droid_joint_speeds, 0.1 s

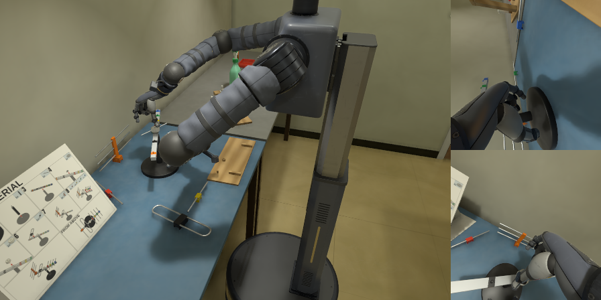R joints 76 9 -94 88 37 -74 93, 572 81 223, 3 14 -99, 100 -3 3, 48, tips 15 3 126, 15 87 125, 6 44 74, -10 40 66, -21 39 60. L joints 50 29 -105 96 -21 -51 38, 507 50 46, 68 26 -68, -37 93 -1, 47, tips 15 -4 124, 15 -89 125, 6 -43 74, -9 -40 66, -21 -39 60. Torso joints 830. Camera -51 993 792, 27 -79 -55, -95 -32 0

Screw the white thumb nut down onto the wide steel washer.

[-0.25, 0.27, 0.11, 0.33, -0.43, 0.16, 0.58, 0.55, 0.000, 0.000, 0.000, 0.003, -0.033, -0.005, 0.000, 0.000, 0.000, 0.000, 0.000, 0.000, 0.000, 0.000, 0.000, 0.01, -0.11, 0.00, -0.22, 0.06, 0.08, -0.02, 0.51, 0.000, 0.000, 0.000, 0.000, 0.000, 0.000, 0.000, 0.000, 0.000, 0.000, 0.000, 0.000, 0.000, 0.000, 0.000, 0.001]
